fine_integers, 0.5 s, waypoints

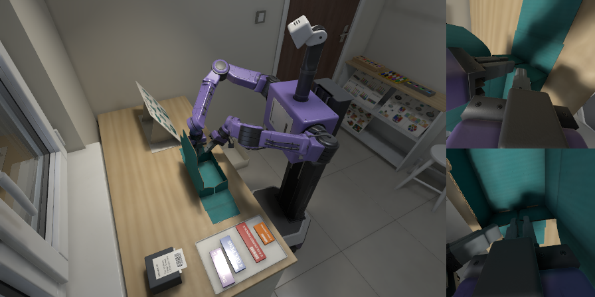R 511 -140 819, 2 0 -100, 99 14 2, 14. L 455 -148 826, 70 2 -72, -71 -17 -69, 0. Base. Camera 653 797 1746, -22 -70 -69, -96 28 2
51098,-14008,81903,20523,23621,149,1412,45488,-14836,82618,-19389,16194,-7671,0,0,0,0

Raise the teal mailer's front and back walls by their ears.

50187,-14234,80942,20569,23645,71,1400,45697,-14743,82295,-19402,16197,-7617,0,4,0,-5
